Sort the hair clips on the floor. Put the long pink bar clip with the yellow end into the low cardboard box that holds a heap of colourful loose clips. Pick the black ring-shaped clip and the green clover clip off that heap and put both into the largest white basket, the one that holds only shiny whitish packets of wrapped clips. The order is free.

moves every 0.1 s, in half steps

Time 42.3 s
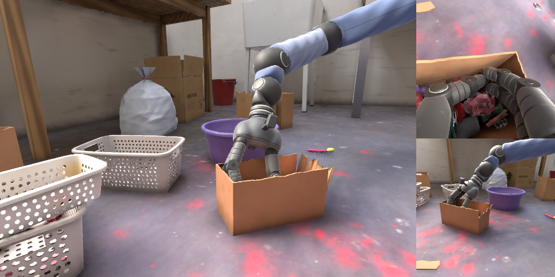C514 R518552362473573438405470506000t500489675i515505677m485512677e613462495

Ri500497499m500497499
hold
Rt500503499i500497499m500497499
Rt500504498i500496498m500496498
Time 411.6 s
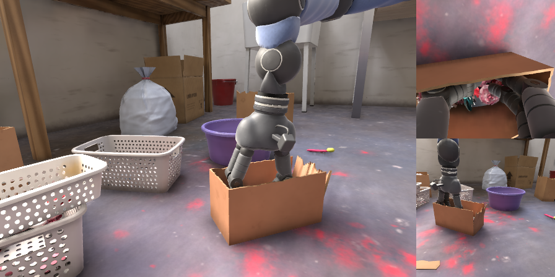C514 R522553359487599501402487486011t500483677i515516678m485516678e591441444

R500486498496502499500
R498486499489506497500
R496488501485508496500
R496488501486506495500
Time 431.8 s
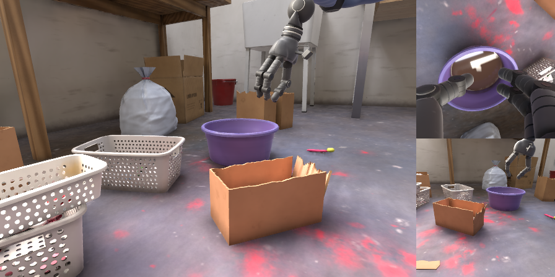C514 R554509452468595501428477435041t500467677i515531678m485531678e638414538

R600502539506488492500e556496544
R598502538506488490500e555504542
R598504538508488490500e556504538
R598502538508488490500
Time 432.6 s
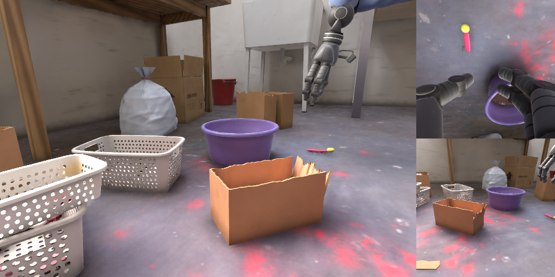C514 R597514468478597505439490421041t500467677i515531678m485531678e666416556

R577556531505490488500
R562574526503492489500
R541588515500496492500
R523592509498498492500e497512497
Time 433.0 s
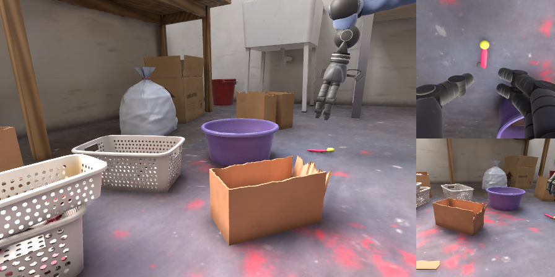C514 R609532473485599506443496418041t500467677i515531678m485531678e672419559

R509578504499498494500
R502556501
R502530501500500498500
hold
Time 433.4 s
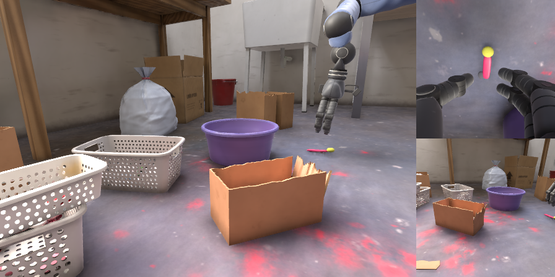C514 R610543474487599505443497418041t500467677i515531678m485531678e669421557

hold
hold
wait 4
R500498498
hold
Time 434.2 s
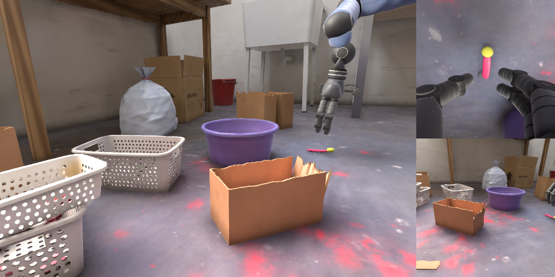C514 R609543473487599505443497418041t500467677i515531678m485531678e669421557

hold
R500496500
R496508501497500497500
R490528502496500491500
R486550503494500485500
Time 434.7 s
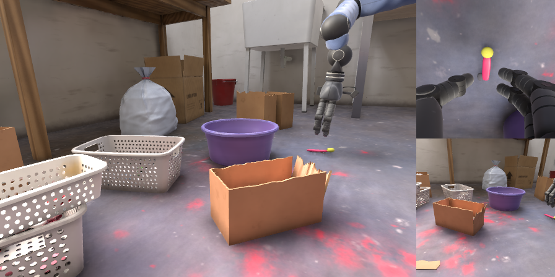C514 R608546473491600504443498418041t500467677i515531678m485531678e668422557

R486566503494500483500
R491566504495500489500
R497552503499500494500
R500530500e486506493
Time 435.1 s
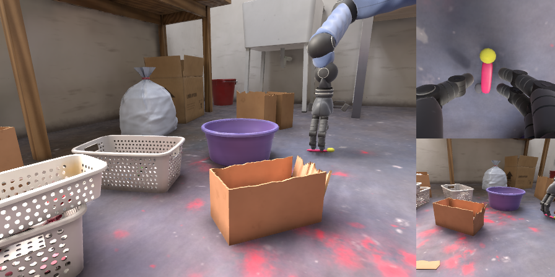C514 R607560474501600500443501418041t500467677i515531678m485531678e661426553

R500510500e496500499
Re500498502
hold
hold
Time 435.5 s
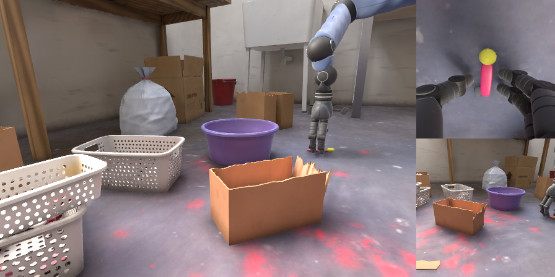C514 R606562474500600500443501418041t500467677i515531678m485531678e660425552

hold
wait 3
R502498501
hold
hold
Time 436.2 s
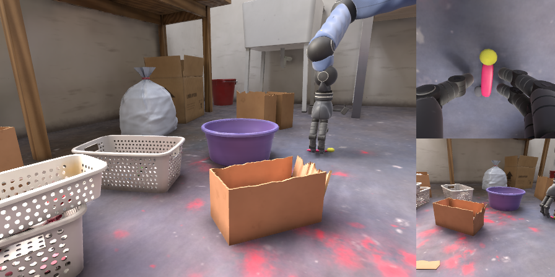C514 R607562474500600501443501418041t500467677i515531678m485531678e660425553

hold
R500498500
R500502500
R500504500
R500504500
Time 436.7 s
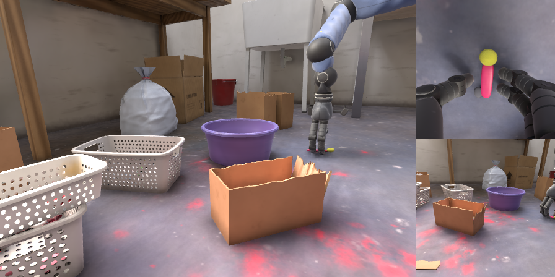C514 R607563474500600500443501418041t500467677i515531678m485531678e660426552

R500504500
R500506500
R500506500
R500496500
Rm500500501
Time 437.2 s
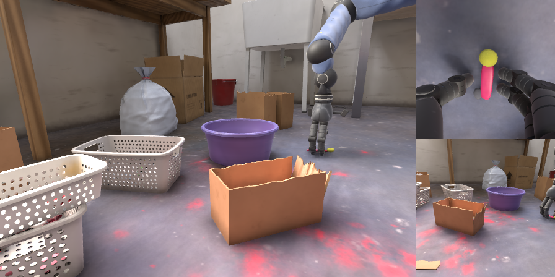C514 R607564474500600500443500418041t500467677i515531678m485531678e660426552

hold
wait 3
Rt500504500i500497500m500496500
Rt500505500i500496500m500495500
Rt500505500
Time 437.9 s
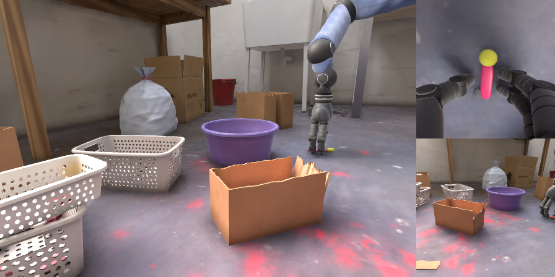C514 R607564474500600500443500418037t500470677i515529678m485529678e660426552

Rt500505500i500496500m500495500
Rt500505500i500496500m500495500
Rt500505500i500496500m500495500
Rt500501500i500501500m500494500
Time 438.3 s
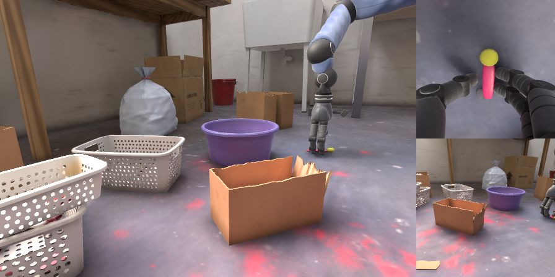C514 R607564474500600500443500418028t500475677i515526678m485525678e660426552

Ri500501500m500499500
Rt500504499i500498500m500497499
Rt500507498i500495499m500495498
Rt500509497i500493499m500493498
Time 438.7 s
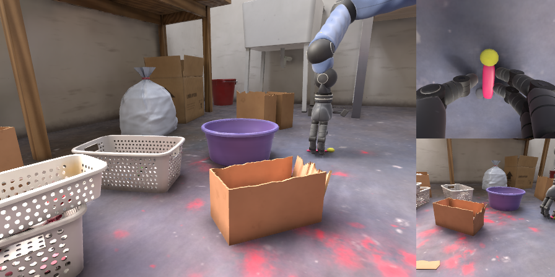C514 R607564474500600500443500418027t500475677i515526678m485524678e660426552

Ri500494498
Rt500508497m500493498
hold
hold
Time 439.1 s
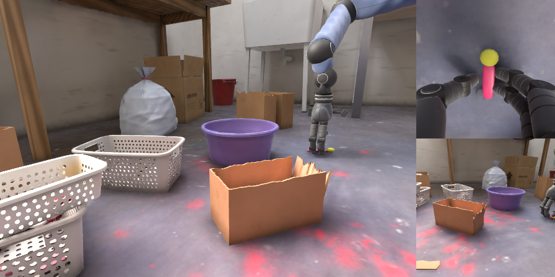C514 R607564474500600500443501418026t500476676i515525678m485524678e660426552

R500488500
R500478500
R500474500
R500470500
